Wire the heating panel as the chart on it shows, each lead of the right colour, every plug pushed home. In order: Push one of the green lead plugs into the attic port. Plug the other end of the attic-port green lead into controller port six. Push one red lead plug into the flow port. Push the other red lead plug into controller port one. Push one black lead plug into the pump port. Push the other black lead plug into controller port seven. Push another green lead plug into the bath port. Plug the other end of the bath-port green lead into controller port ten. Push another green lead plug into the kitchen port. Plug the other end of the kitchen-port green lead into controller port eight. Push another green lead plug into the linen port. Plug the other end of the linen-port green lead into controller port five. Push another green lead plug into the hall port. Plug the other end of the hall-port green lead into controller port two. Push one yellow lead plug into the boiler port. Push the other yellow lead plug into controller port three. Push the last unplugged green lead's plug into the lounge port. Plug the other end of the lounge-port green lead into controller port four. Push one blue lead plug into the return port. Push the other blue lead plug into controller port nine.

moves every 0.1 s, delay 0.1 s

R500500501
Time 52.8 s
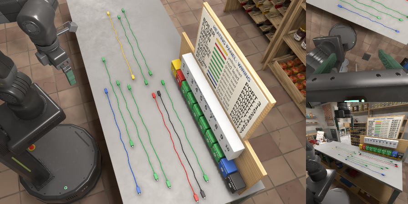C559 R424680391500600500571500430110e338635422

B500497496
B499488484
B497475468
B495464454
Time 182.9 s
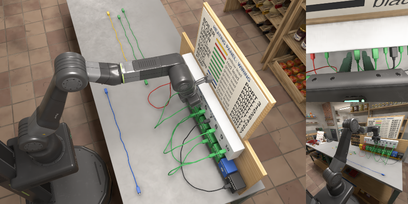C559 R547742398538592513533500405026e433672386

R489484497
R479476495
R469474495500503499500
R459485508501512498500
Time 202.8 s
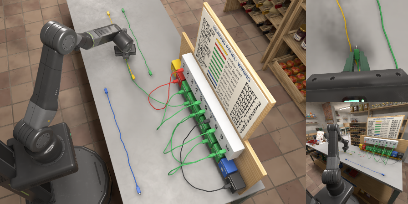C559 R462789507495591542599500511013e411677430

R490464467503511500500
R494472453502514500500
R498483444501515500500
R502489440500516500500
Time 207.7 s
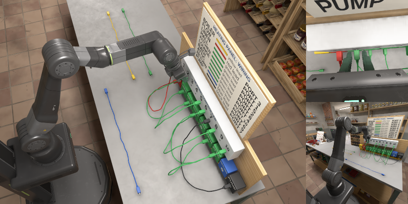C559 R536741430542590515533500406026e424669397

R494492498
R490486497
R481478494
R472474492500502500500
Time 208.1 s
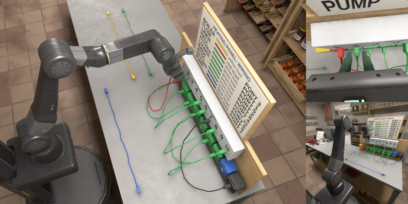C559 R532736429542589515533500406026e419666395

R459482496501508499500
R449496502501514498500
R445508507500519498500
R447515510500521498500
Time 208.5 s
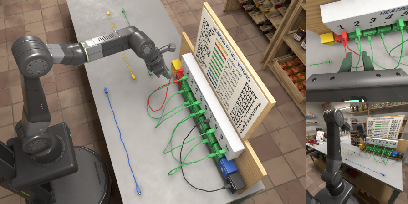C559 R511733429547588507514500401026e402658391

R453519516500523498500
R460520520500526497500
R470521525499528497500
R478522529499528497500
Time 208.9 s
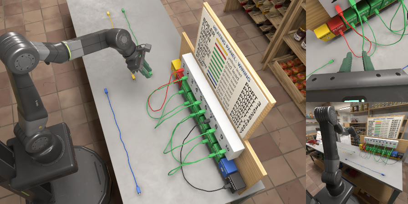C559 R493743440549586485471500404026e396657396

R481522530499527497500
R482522530499527497500
R481522530499528497500
R481522530499528498500
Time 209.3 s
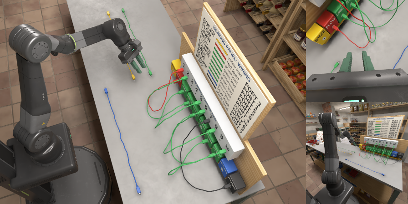C559 R485753453543583463435500424026e401664413

R480521530498527498500
R480522529498527498500
R480526529498527498500
R482530526498525499500
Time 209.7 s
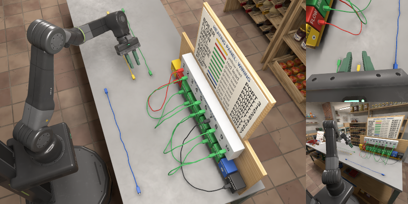C559 R477762465529580448412500452026e407677431

R487535518498519500500
R492536508499513500500
R496530502500507500500
R498522499500503500500
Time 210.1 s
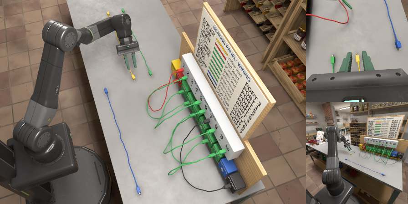C559 R473777471517579441404500472026e411688442

R499511498
hold
hold
hold
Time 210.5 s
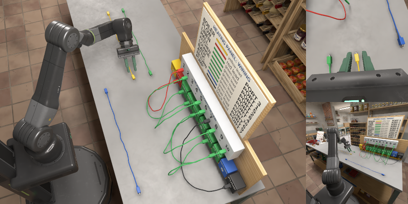C559 R473780470516579441404500473026e412689443

hold
R501506500500498500500
R501514500500495500500
R501519500500494500500
R501520500500495499500
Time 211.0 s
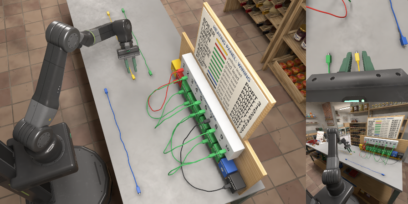C559 R474784471519579442405500468026e412691445

R500519499500496500500
R500514499
R500509499
R499506499
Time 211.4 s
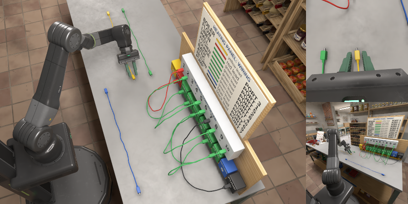C559 R474791471522579442407499464026e413694447

R499503499
hold
hold
R500499499501500499474
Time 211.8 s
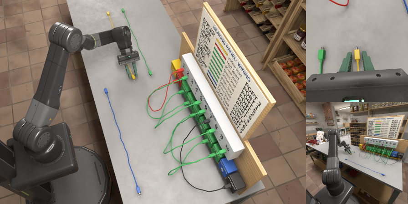C559 R474793471522579442407499464026e413694447

hold
R499499499500500500500
hold
hold
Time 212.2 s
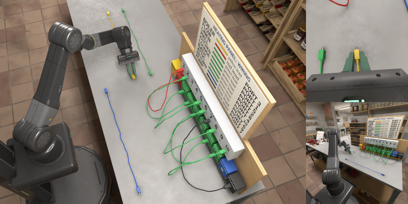C559 R474793471522579443407500464013e413694447

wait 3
R500487499500499500500
R500472499500498500500
R499458499500497500500
R501450498500494500500
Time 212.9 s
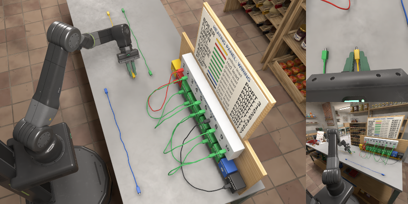C559 R474782471524579443408500461013e411689443

R507455495500487500500
R514466492500479500500
R518481491500474500500
R520493490500473500500
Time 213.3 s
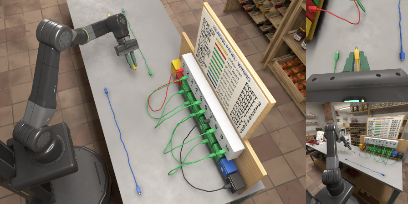C559 R479768469536579450419500441013e407678434

R520499490500473499500
R519499491500472499500
R518498491501472500500
R518498491501472500500
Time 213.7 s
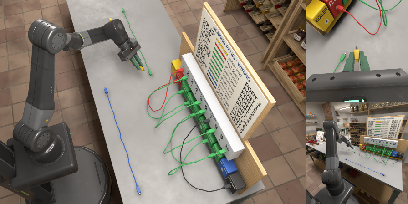C559 R487768466553579469450500413013e406672424

R518498491500472500500
R518499491500473500500
R517499491501473500500
R517499492501473500500
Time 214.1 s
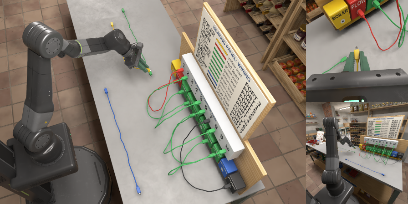C559 R496767462561579497495500400013e407667414

R521500493501473500500
R527504496500474500500
R532508502500482499500
R533511507500491499500
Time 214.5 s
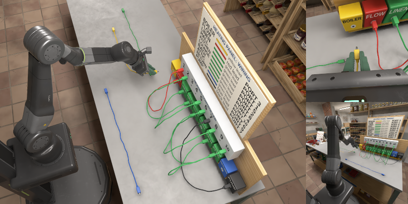C559 R506769460559579517528500404013e413668410

R528511508
R520508506
R509503502
hold
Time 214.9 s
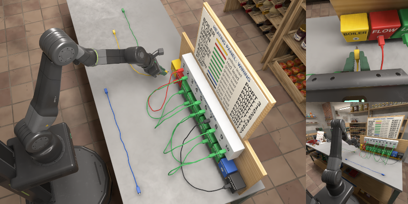C559 R517773464558579520533500405013e420673414

hold
hold
R505500502
R509499503
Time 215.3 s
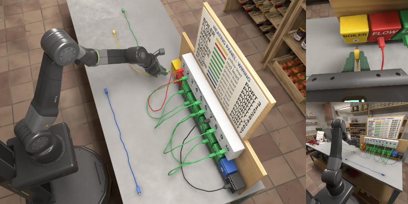C559 R517773464558579520533500405013e420673414

R510499503
R507498502
R506499501
R506499501
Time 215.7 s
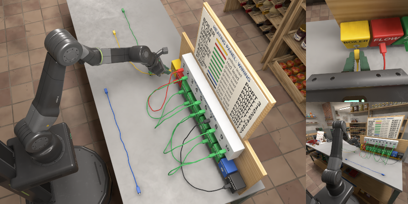C559 R522773465558579520533500405013e423675415

R506499501
R507499502501500498500
R509499502
R510499503
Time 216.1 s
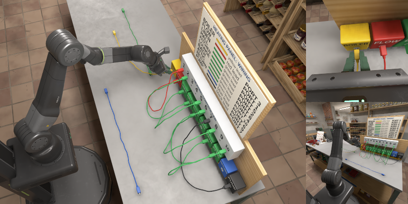C559 R523773466558579520532500405013e424676416

hold
hold
R503499500501500499500
R500499500501500500513
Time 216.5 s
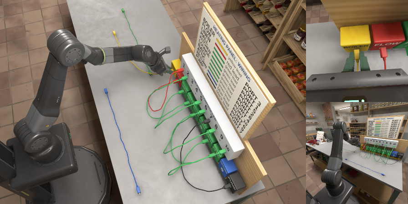C559 R524773466558579520533500405013e424676416

hold
R500499499
hold
hold
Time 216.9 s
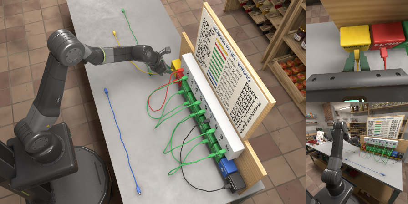C559 R524773466558579520533500405024e424676416

hold
R498498499
R495492498
R490484496
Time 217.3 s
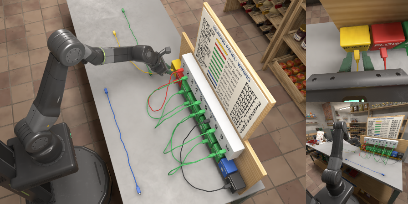C559 R524773466558579520533500405026e423675416

R480475494500499500500
R470472497499497500500
R461478516499489501500
R457489537499481503500
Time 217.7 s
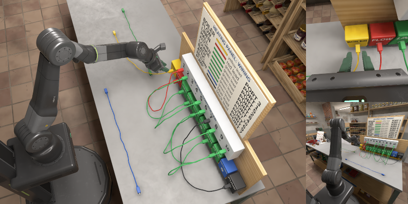C559 R514763465557579522536500407026e413668411

R457497549498477504500
R459501553498475503500
R459502554498475503500
R459502553497475503500
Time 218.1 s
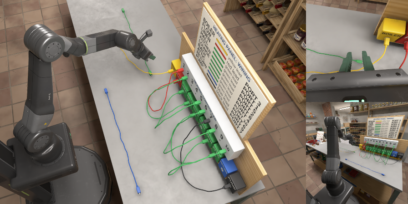C559 R495762487543582538566500425026e407668416

R459501553497474503500
R459502553497474503500
R459502553497475503500
R458502552497475502500
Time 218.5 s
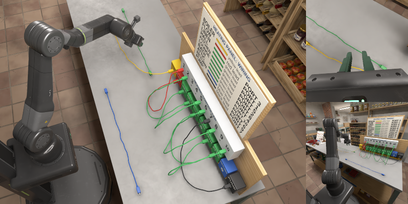C559 R478763510524586546589499454026e406672425

R459502551497474501500
R459502551497474501500
R459501551497475501500
R459502550497475501500
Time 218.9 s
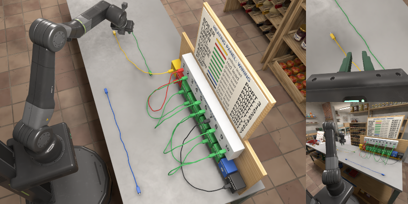C559 R460764533505588547600500491026e404680438

R460504549497475500500
R463509546497476500500
R473521533498480500500
R484532517499486500500
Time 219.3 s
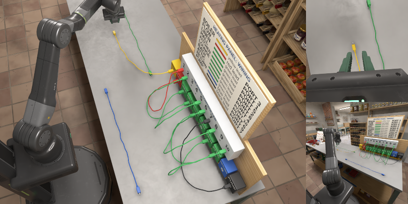C559 R444767554489591541596500527026e403696453

R493531506499492500500
R498523501500496500500
R500512499
hold
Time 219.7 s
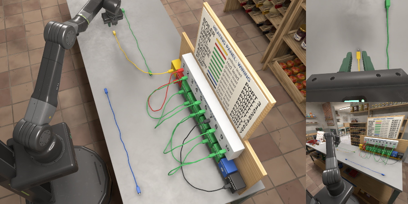C559 R441780557484591538593500538026e404701457

R499499498
hold
R500500499
R501506498500501499500
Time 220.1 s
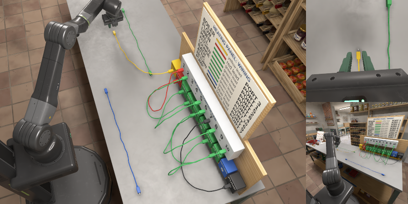C559 R441780557484591538593500538026e404701457

R502513496500503499500
R501518496500504500500
R501520496500503500500
R501518497
